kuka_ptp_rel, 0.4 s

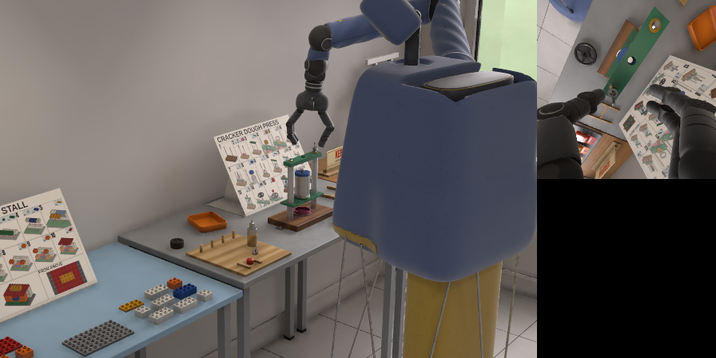R joints 122 46 -119 120 -71 14 124, 676 -243 1010, 6 6 -100, 78 62 8, 70, tips 0 -47 175, 15 46 177, -15 45 177. Torso joints 651. Base. Camera -1339 1729 1815, 71 -63 -32, -66 -75 0

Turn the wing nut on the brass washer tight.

PTP_REL {A1 -0.96, A2 -2.85, A3 1.14, A4 -0.20, A5 1.64, A6 0.43, A7 -5.57}
